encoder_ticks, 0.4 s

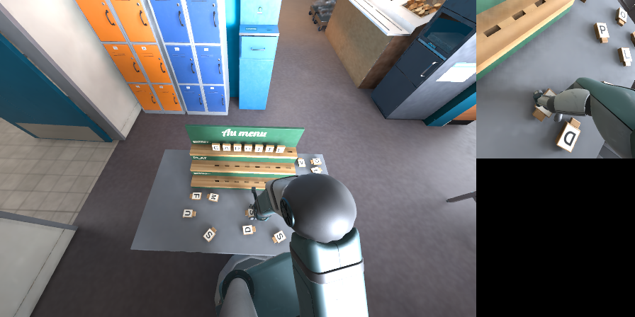R joints -82 44 126 10 103, 84 384 12, -56 21 -80, 74 -29 -60, 0, tips 64 51 109, 21 42 63, 5 41 112. Torso joints 710. Base. Head 70 58. Camera -36 238 828, 18 50 -84, 94 -34 0
1114,2554,3478,2164,3222,0,64,51,109,21,42,63,5,41,112,710,0,0,2048,2843,2703

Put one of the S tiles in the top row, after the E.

1115,2565,3466,2163,3221,0,64,51,109,21,42,63,5,41,112,710,0,0,2048,2842,2703
